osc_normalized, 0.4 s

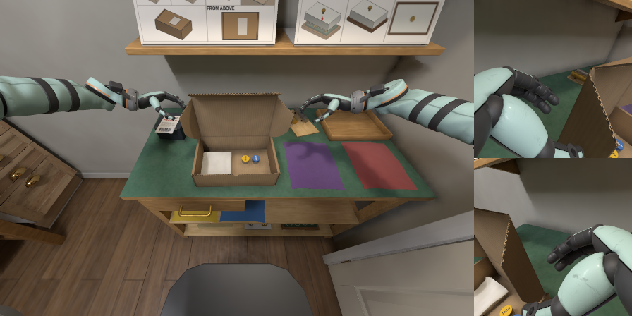R 583 -237 220, -33 80 -50, 92 38 0, 51, tips 13 8 104, 18 71 105, 4 71 105. L 599 195 219, -32 -80 -50, -93 37 0, 50, tips 12 -8 104, 18 -71 105, 3 -70 105. Base. Head 0 43. Camera 156 -1 536, 62 0 -79, 0 -100 0

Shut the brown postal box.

[0.108, 0.277, -0.003, 0.004, 0.000, 0.007, -0.26, 0.000, 0.000, 0.000, 0.000, 0.000, 0.000, 0.000, 0.000, 0.000, 0.001, 0.002, -0.001, 0.000, 0.000, 0.000, -0.24, 0.000, 0.000, 0.000, 0.000, 0.000, 0.000, 0.000, 0.000, 0.000, 0.000, 0.000, 0.000, 0.000, 0.000]
